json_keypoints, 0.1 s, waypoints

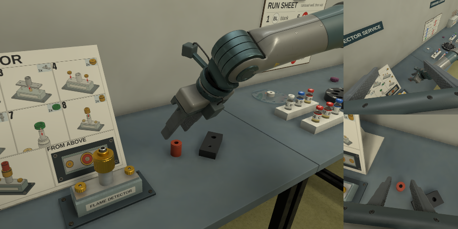R 673 -187 78, 56 5 -82, 9 -100 0, 53. L 555 38 590, 60 -58 -55, -67 -74 5, 128. Camera 238 143 402, 72 -52 -46, -57 -82 3
{"right": {"points": [605.2, -193.0, 177.3, 669.4, -150.4, 78.4, 676.1, -222.8, 78.3]}, "left": {"points": [482.8, 107.1, 656.3, 505.4, -17.4, 594.0, 604.1, 92.6, 586.0]}}

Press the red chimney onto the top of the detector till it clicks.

{"right": {"points": [603.9, -197.2, 166.1, 670.1, -155.5, 68.1, 676.1, -228.0, 68.3]}, "left": {"points": [483.0, 108.3, 656.0, 505.7, -16.2, 593.8, 604.4, 93.9, 585.8]}}
